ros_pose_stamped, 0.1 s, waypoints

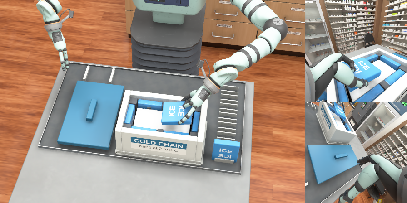R 454 -347 202, 0 0 -100, 90 43 0, 81, tips 13 -16 101, 17 93 103, 3 95 103. L 605 127 179, -7 -65 -75, -99 13 -3, 46, tips 15 -11 106, 16 -29 61, 2 -109 100. Base. Camera 1768 199 1579, -64 -10 -76, -15 99 0
right_pose: {position: {x: 0.4539, y: -0.3475, z: 0.2023}, orientation: {x: 0.534, y: 0.846, z: -0.002, w: 0.000}}
right_gripper: {position: 0.0806}
right_thumb: {thumb_x: 0.0127, thumb_y: -0.0156, thumb_z: 0.1006}
right_index: {index_x: 0.0173, index_y: 0.0929, index_z: 0.1027}
right_middle: {middle_x: 0.0035, middle_y: 0.0945, middle_z: 0.1027}
left_pose: {position: {x: 0.6054, y: 0.1272, z: 0.1793}, orientation: {x: 0.614, y: -0.707, z: 0.241, w: 0.255}}
left_gripper: {position: 0.0457}
left_thumb: {thumb_x: 0.0153, thumb_y: -0.0108, thumb_z: 0.1058}
left_index: {index_x: 0.0164, index_y: -0.0292, index_z: 0.0608}
left_middle: {middle_x: 0.0021, middle_y: -0.1092, middle_z: 0.0996}
base: {forward: 0.0000, left: 0.0000, turn_left: 0.000}

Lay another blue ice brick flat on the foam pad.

right_pose: {position: {x: 0.4537, y: -0.3478, z: 0.2023}, orientation: {x: 0.537, y: 0.844, z: -0.003, w: 0.002}}
right_thumb: {thumb_x: 0.0125, thumb_y: -0.0156, thumb_z: 0.1006}
right_index: {index_x: 0.0174, index_y: 0.0944, index_z: 0.1014}
right_middle: {middle_x: 0.0035, middle_y: 0.0946, middle_z: 0.1026}
left_pose: {position: {x: 0.6053, y: 0.1276, z: 0.1790}, orientation: {x: 0.612, y: -0.710, z: 0.241, w: 0.252}}
left_gripper: {position: 0.0308}
left_thumb: {thumb_x: 0.0153, thumb_y: -0.0294, thumb_z: 0.1031}
left_index: {index_x: 0.0163, index_y: -0.0285, index_z: 0.0616}
left_middle: {middle_x: 0.0034, middle_y: -0.0960, middle_z: 0.1055}
base: {forward: -0.0001, left: 0.0002, turn_left: 0.000}
